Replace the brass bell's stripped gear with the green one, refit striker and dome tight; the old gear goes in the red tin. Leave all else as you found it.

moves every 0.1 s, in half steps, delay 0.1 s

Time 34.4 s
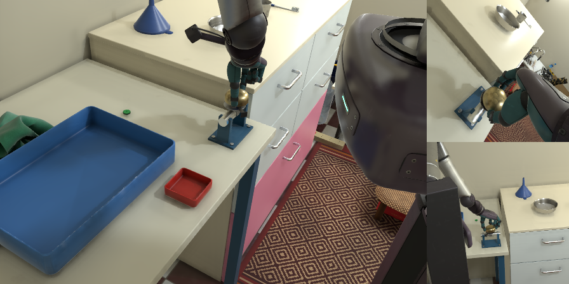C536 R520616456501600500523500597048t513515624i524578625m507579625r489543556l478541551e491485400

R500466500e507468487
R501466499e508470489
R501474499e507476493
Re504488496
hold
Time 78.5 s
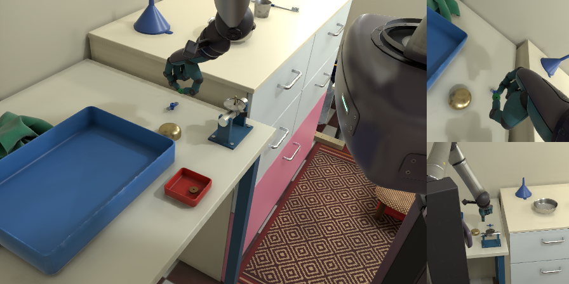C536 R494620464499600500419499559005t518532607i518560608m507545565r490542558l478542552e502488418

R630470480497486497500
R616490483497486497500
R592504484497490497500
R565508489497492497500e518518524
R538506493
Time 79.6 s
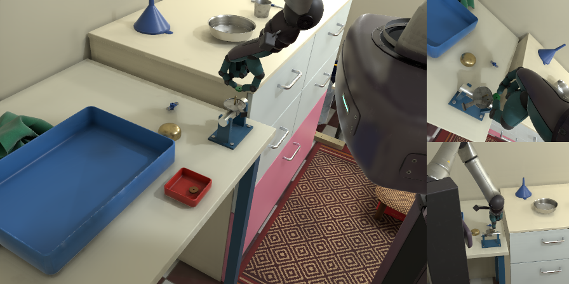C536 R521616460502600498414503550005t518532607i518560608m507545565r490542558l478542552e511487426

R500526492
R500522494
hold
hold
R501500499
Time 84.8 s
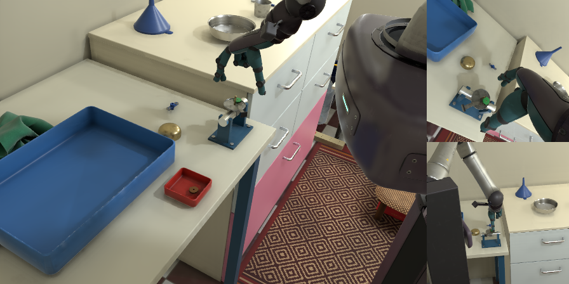C536 R521611459502600498414503550096t516489623i522604625m506602626r490540566l479539559e512482424

hold
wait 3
R499498499t500503501i500499501m500499500
R484498507501500501500t500517501i500484501m500488500
R466498517504500504500i500485501
R436498533506500508500t500513500i500489500m500488500
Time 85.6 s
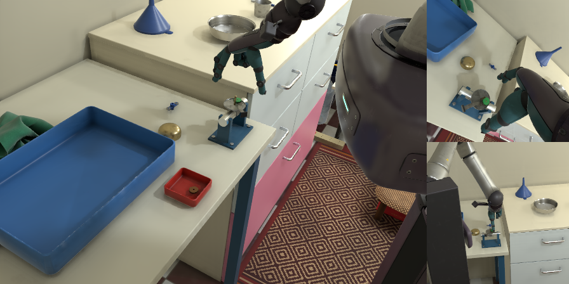C536 R518610461502600499413502550078t515501625i523592626m506597625r490540566l479539559e511482423

R412500546507500513500t500512500i500490500m500488500e483510492
R390500560510500516500t500515500i500489500m500488500e477520492
R377508564511500517500t500514500i500490500m500488500e477528494
R379530565511500517500t500511500i500489500m500488500e477556506
R391560558510500516500t500509500i500488500m500488500
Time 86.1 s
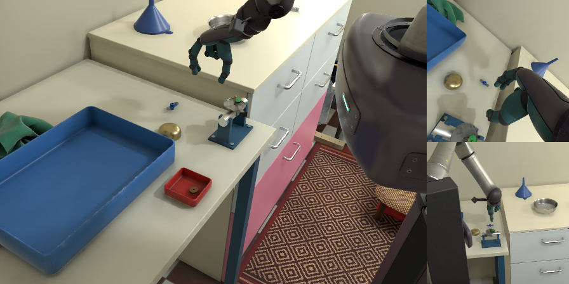C536 R495612473491599505414490550043t515520624i524578626m506579625r490540566l479539559e507487422

R421588543506500511500t500503500i500496500
R451602524504502507500t500509498i500494499m500495499r500500499l500500499
R479592510503502506500t500502500i500496500m500496500r499500500l500500501
R493570501t501512497i499491498m500493498r500500499l500500499
R500540500t500498501i500499500m500498500r500500501l500500501
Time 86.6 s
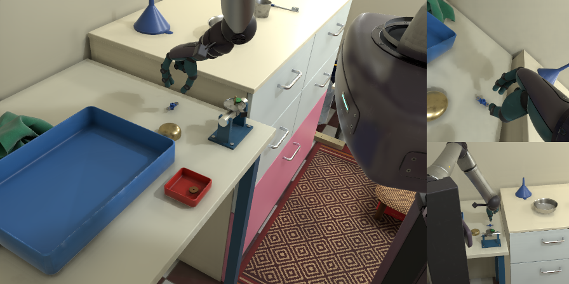C536 R484631479486599508415484550022t516529623i523566625m506568625r490540566l478539559e506506427

R501518499t501511497i500494498m500494498r500500499l501500499
Rt499494502i501503501m500502501r500500501l501500501
Rt499495501
Rl500500501
hold
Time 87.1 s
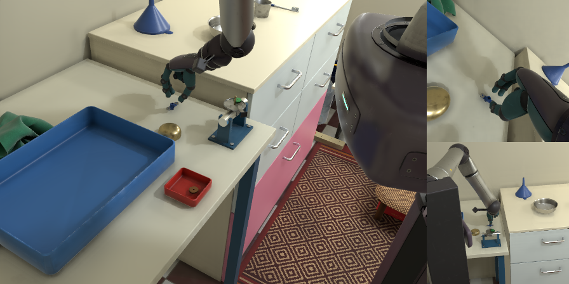C536 R484633479485599508415483550025t515527624i524567625m506567625r490540567l479539560e506509427

hold
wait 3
R494508497500508500500
R490516496500514500500
R489524494500514500500
R494526497
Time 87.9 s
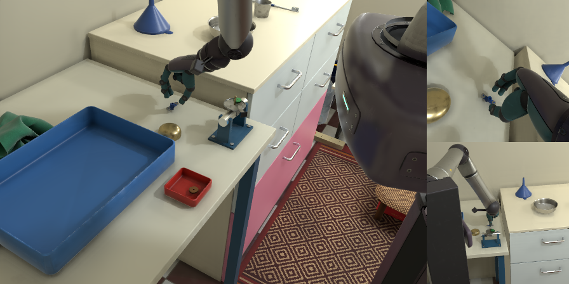C536 R482636479486599509418483555026t515527624i524567625m506568625r490540567l479539560e505510426

R499524499501504499500
R501518499
hold
hold
R501500499
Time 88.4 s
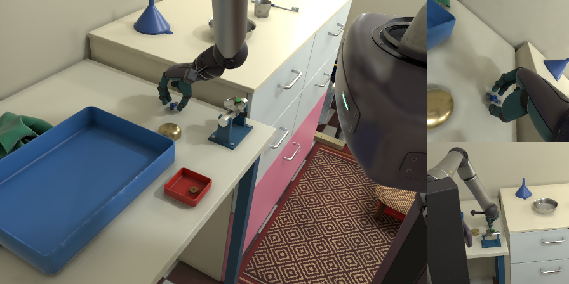C536 R482639479487599509419484556026t515527624i524567625m506568625r490540567l479539560e504513426

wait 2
Rt500505500i500495500m500496500
hold
Ri500494500m500495500
Rt500504500i500494500m500495500
Ri500494500
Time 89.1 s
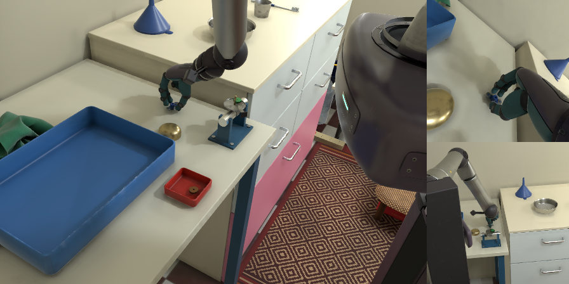C536 R482640479487599509419484556016t515531624i524561626m506563625r490540567l479539560e504514426

Rt500504500i500494500m500495500
Rt500504500i500494500m501495500
Rt500504500m501495500
Rt500499500i499499499m500495500
Rt501503499i499496499m500499500r500500499
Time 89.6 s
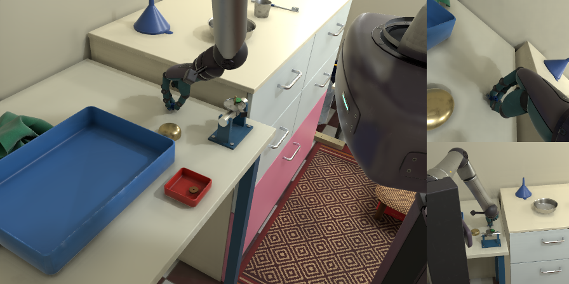C536 R482639479487599509419484556006t515534625i524555626m507556626r490540567l479539560e504513426

Rt501506498i499496499m500500499r500500497l500500498
hold
R501494499t500505499r500500497l500500497
R501484499r500501498
R501474499
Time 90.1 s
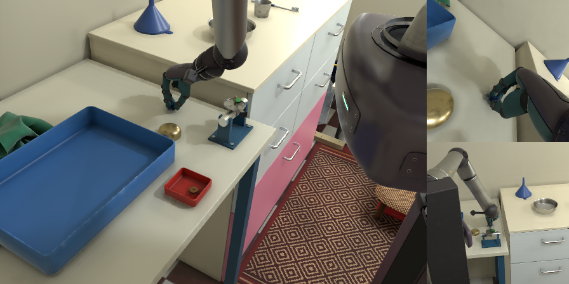C536 R482639479487599509419484556005t514535624i524554626m507557625r490540563l479539557e504513426

R501470499
R501474499
hold
hold
hold
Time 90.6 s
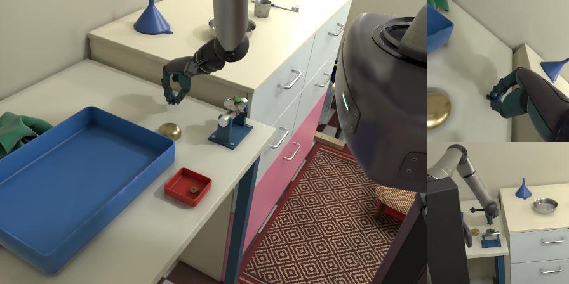C536 R482635479487599509419484556005t514535624i524554626m507557625r490541562l479539556e504509425

Rt502504499m499498499r500500499l500501499
hold
R501494499
R501480499
R501462499
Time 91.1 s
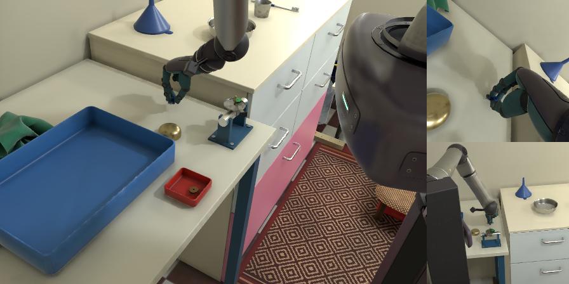C536 R482634479487599509419484556005t514535624i524554626m506556625r490541561l478540556e504508425

R503432497e496444487
R507406493
R527388482
R549386467499498501500m501500500
R579406452499496501500
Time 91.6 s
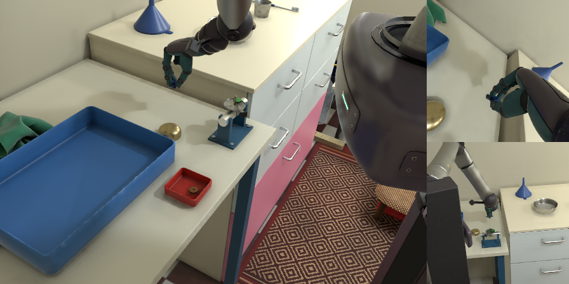C536 R486615477486599510419483556005t514535624i524554626m506556625r490541561l478540556e505490422

R602436437500494500500
R617466428500492500500
R623486425500492500500
R614496428497492500500e527502524
R603500436497494500500
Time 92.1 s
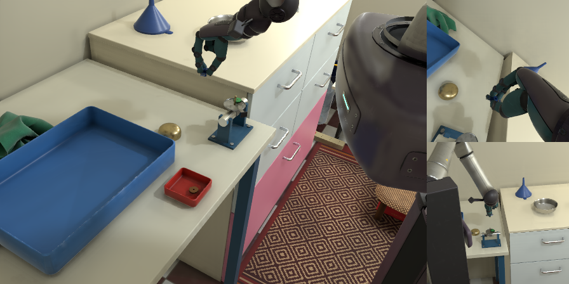C536 R509606463486599509416483552005t515535624i524554626m507556625r490541561l478540556e511482423

R576506452497494500500
R552512467500496500500
R528512483
hold
R504502496
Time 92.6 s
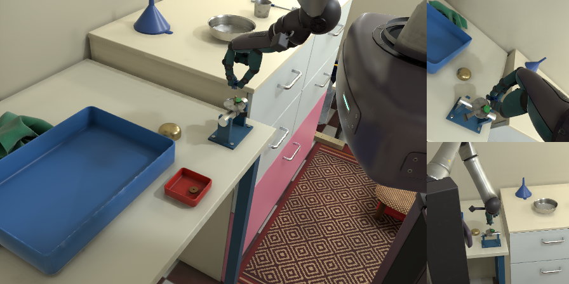C536 R519608456486599509415483550005t515535624i524554626m507556625r490541561l478540556e514485427

hold
hold
R500504497
R500510497
R500514497
R501514499
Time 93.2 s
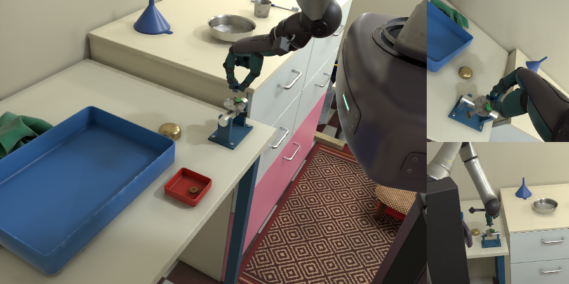C536 R519610456486599508415483550005t515535624i524554626m507556625r490541561l478540556e514486428

hold
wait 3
R501500499
hold
R501502499
R501504499
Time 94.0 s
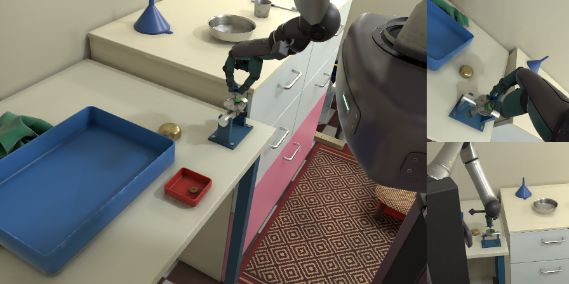C536 R519611456486599508415483550005t515535624i524554626m507556625r490541561l478540556e514488428

R501506499
R501506499
hold
hold
hold
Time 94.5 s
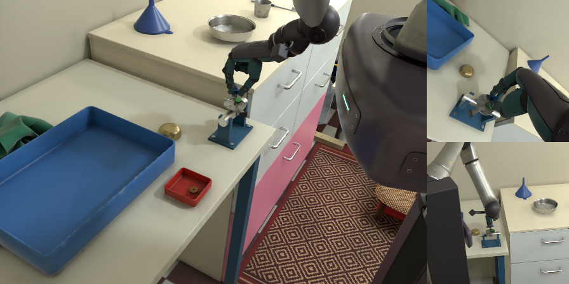C536 R519613456486599508415483550005t515535624i524554626m507556625r490541561l478540556e514489429

R501506499
R501514499
R503518497
R503520497
R501518499
R500518497
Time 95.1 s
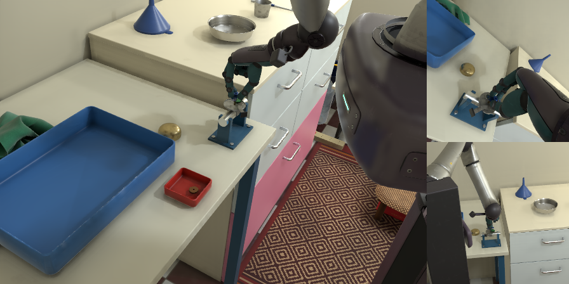C536 R519616456486599508415483550005t515535624i524554626m507556625r490541561l478540556e514492430

hold
hold
R501500499
R501500499
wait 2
Rt501502499i500499499
Rt500501500i500499500
Rt500498500i500502500m500502500
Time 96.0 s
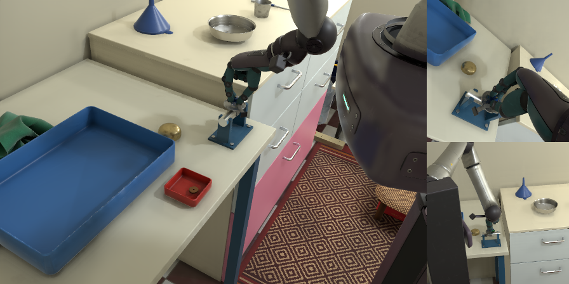C536 R519618456486599508415483550006t515534624i525554626m507556625r490541561l478540556e514494430

Rt500496500i500504500m500505500
Rt500490500i501516500m500512500r500500501l500500501
Rt500479500i501526499m500522500r500500502l500500502
Rt500471500i500528500m500529501
Rt500478499i498522499r500500502l500500502
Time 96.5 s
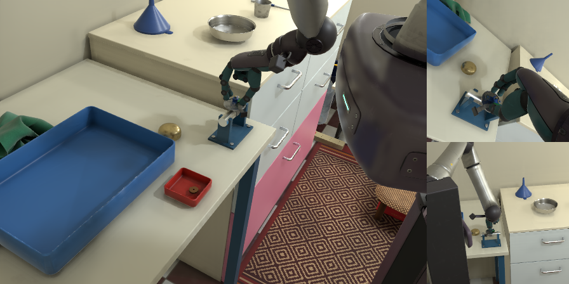C536 R519618456486599508415483550051t514514625i525580626m507579625r490541563l478540557e514494430

Rr500500502
hold
Rt500499500r500500502l501499501
Rl501499501
hold
R501498499
R501490499
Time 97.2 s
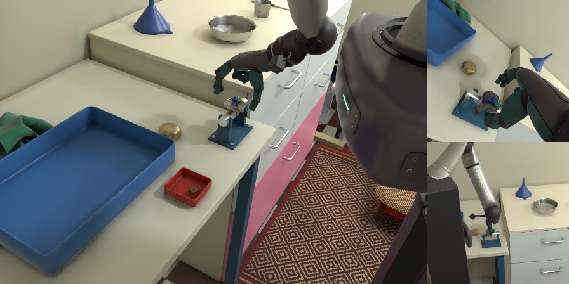C536 R519618456486599508415483550074t514502624i523591625m507591626r490541566l479539559e514494430

R501478499
R497462497
R489450497499500499500
R462452496496500496500
R422468493494500492500
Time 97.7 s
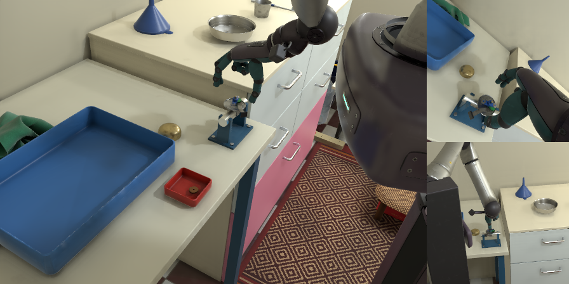C536 R517611456487599508415485550074t515502624i523591625m507591626r490541566l479539559e513486427

R384488489493500487500e442458425
R360500488493500484500e438468418
R359522489493500484500e440492429
R371552488491500486500e446526452
R402580490494500489500
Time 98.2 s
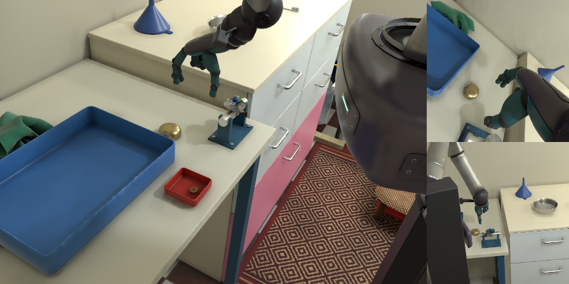C536 R490613454497600502414497550074t515502624i523591625m507591626r490541566l479539559e501481413

R439600493
R470596496
R492578497500500500500
R499552499
hold
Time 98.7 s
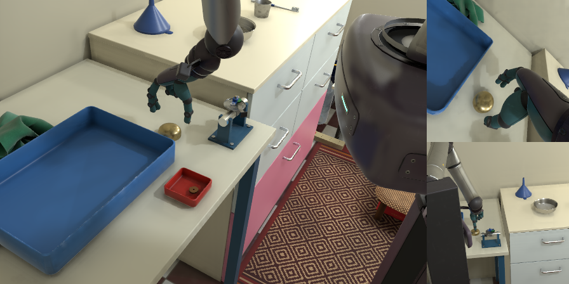C536 R482631453500600500413500550074t515502624i523591625m507591626r490541566l479539559e495497413

R503510500
hold
hold
hold
R500512494
R500524492
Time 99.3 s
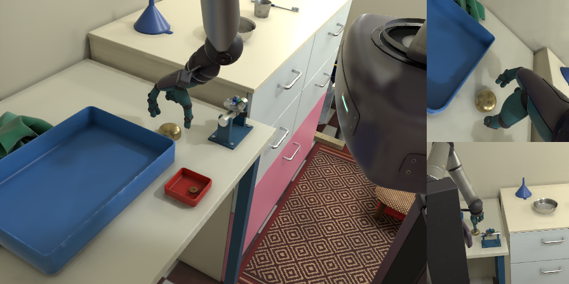C536 R482633453500600500414500550074t515502624i523591625m507591626r490541566l479539559e495499414

R499536490
R500538494
R500532497
R503524500
hold
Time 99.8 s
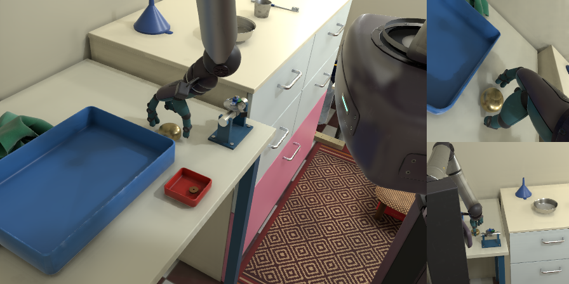C536 R482640452500600500413500550074t515502624i523591625m507591626r490541566l479539559e494506414

hold
R501500499
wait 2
Rt500513500i500487500m499488499
hold
Rt500512500i500488500m500488500
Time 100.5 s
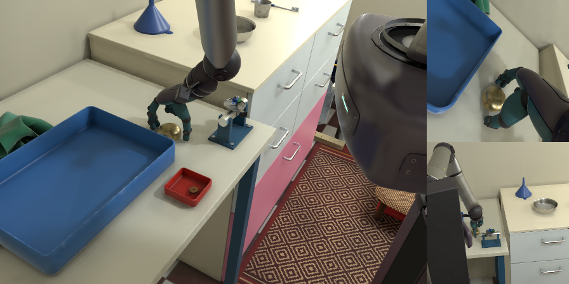C536 R482641452500600500413500550061t515508624i523584625m506584625r490541566l479539559e494507414

Rt501502500i500499500m500499500
Rt501508500i500497500m500497500r500500498l500500499
Rt501516498i499494499m500494498r500500497l500500497
Rt501519497i499491499m500492498l501500497
Rt501520496i499488498m500489497r500500497
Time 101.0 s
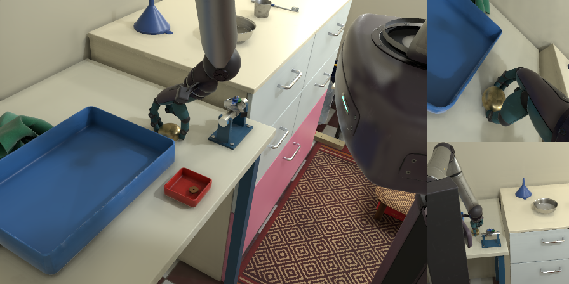C536 R482641452500600500413500550049t515515624i524580625m506579625r490541564l479539557e494507414

R501492499r500500497l501501498
R501482499m500489498l500500498
R501474499t501520497i499489499r499500497l500500498
R501472499l500500498
R501476499r500501497l500501498
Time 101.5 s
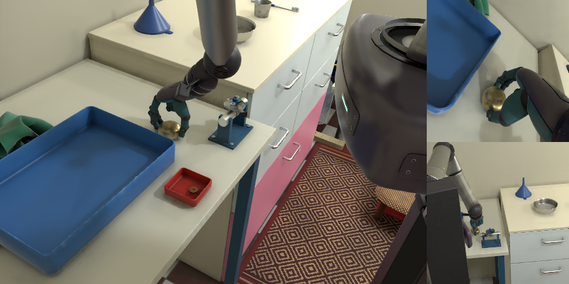C536 R482638452500600500414500550048t515515624i524579625m506578625r490540560l479540554e494504414

hold
hold
Rr500501498l500501498
hold
hold
R500488500500486500500r499501499e503494503
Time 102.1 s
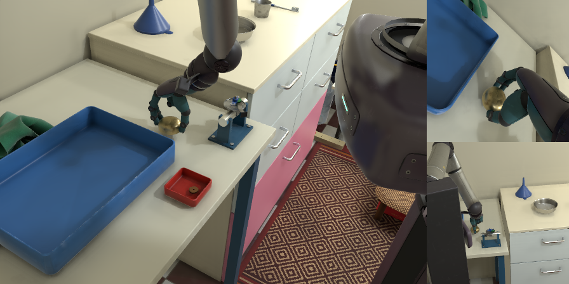C536 R482636452500600500413500550048t515515624i524578625m506578625r490542556l478541551e495502414

R500476500500466500500e510486510
R500458500500438500500e520476520
R501444499500416500500e523470520
R503432500500396500500e518470513
R504424499500382500500
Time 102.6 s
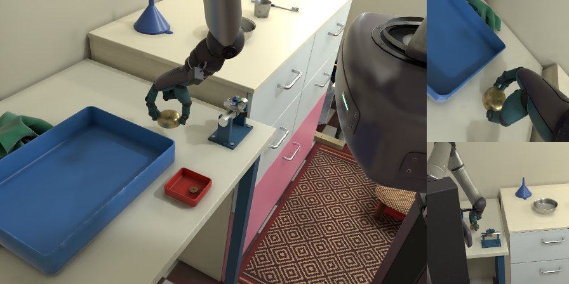C536 R481629452500600501401500515048t515515624i524578625m506578625r490543556l478541551e498497416

R507422499499376499500
R508422497499372499500
R513430499497372497500
R518440499497372497500
R527456501499372499500
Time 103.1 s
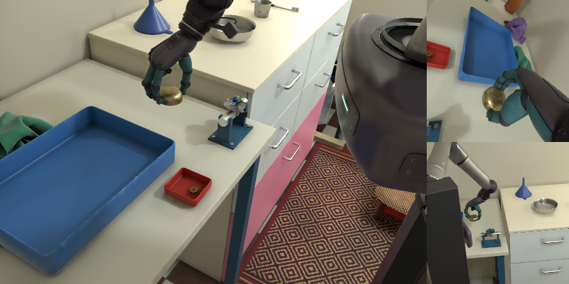C536 R482613452499600501428500430048t515515624i524578625m506578625r490543556l478541551e497496415

R534470503499372499500
R540484503499372499500
R545492503499372499500t503521497
R547498501499372499500
R548498503499372499500
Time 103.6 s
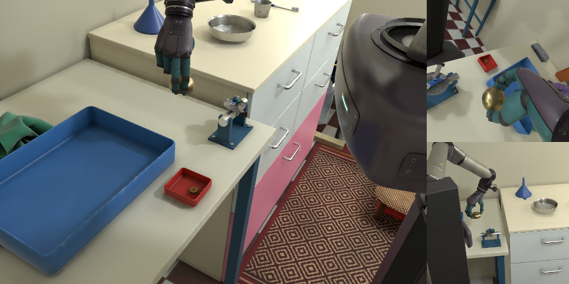C536 R490608453500600500514500401048t515515624i524578625m506578625r490543556l478541551e493502411

R547500501499370499500
R547500501499370499500e447508403
R547500501501370499500e439522377
R548498503501370499500t500521496e442526360
R547496504501370499500e452528353
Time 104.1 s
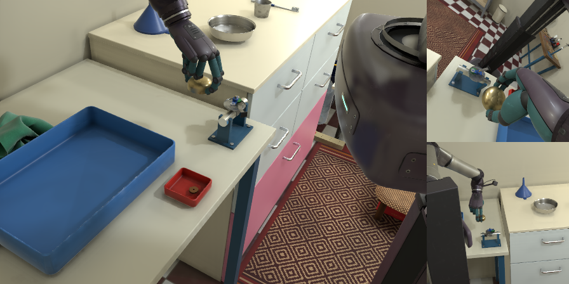C536 R500609454499600500589501454048t516515624i524578625m506578625r490543556l478541551e482505391

R547496504501372499500e466514364
R547498504501372499500e477506376
R550496504501372499500e490480411
R550496504501374499500e503448458
R550496504501378499500e518410518
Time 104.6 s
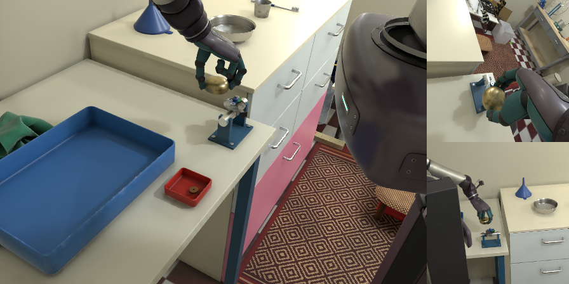C536 R511609455499600499585501553048t515515624i524578625m506578625r490543556l478541551e478503369

R545500503501386499500
R544500504504392499500e573370648
R533508501503414500500e581398657
R521520501504438501500e567448628
R508528500503466500500e538494580
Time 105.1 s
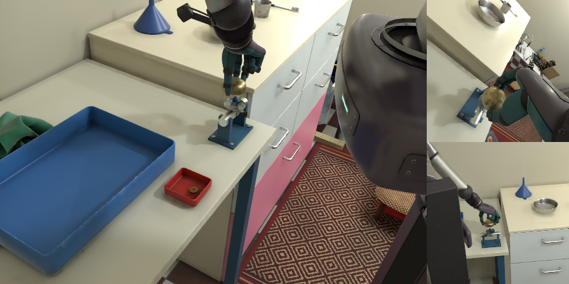C536 R519610456501600499529500596048t515515624i524578625m506578625r490543556l478541551e490482394

R503530497501484501500e514514542
R501526499e503520523
R503522497
R504516499
hold
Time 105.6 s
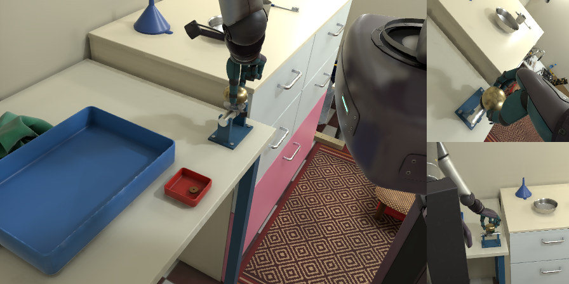C536 R519616456500600500522500597048t515515624i524578625m506578625r490543556l478541551e491485400

hold
hold
hold
R500498497
R500500497
hold
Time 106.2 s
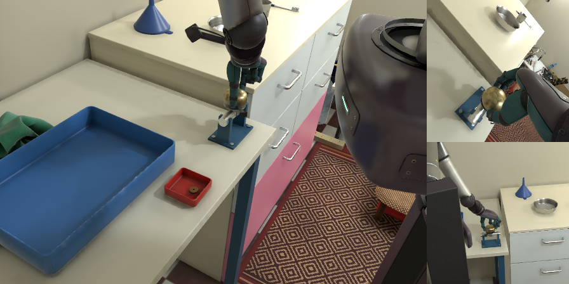C536 R519617456500600500522500597048t515515624i524578625m506578625r490543556l478541551e491485400

R501502499
R500504500
R501506501
R503508500
hold
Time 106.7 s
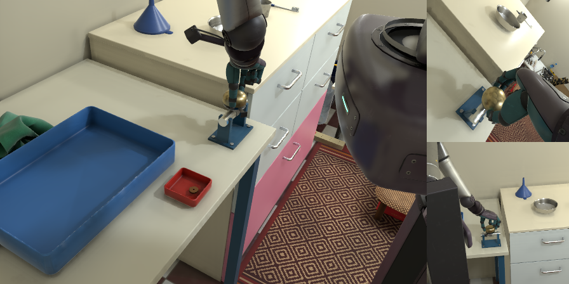C536 R519618456500600500522500597048t515515624i524578625m506578625r490543556l478541551e491487400

hold
hold
R503498497
R503494497
hold
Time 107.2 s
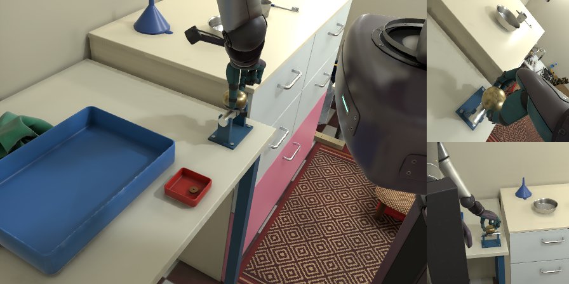C536 R519617456500600500522500597048t515515624i524578625m506578625r490543556l478541551e491486400

hold
R501502499
R501506499
hold
hold
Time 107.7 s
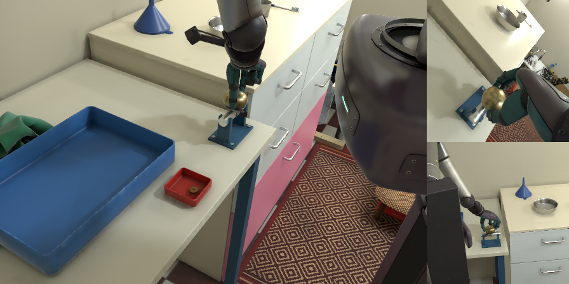C536 R519618456500600500522500597048t515515624i524579625m506578625r490543556l478541551e491487400

hold
Rt503520496i498489498m500489497
hold
hold
R503500500500512500500
R503500500500524500500
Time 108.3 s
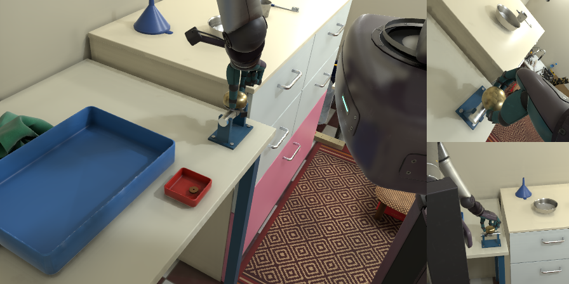C536 R519618456500600500523500597048t516515624i524579625m506578625r490543556l478541551e490487400

R504500501500542500500t500521497
R504500499500558500500
R503500500500578500500e429612350
R500498500500592500500m500492498
R499498499500606500500e463644387
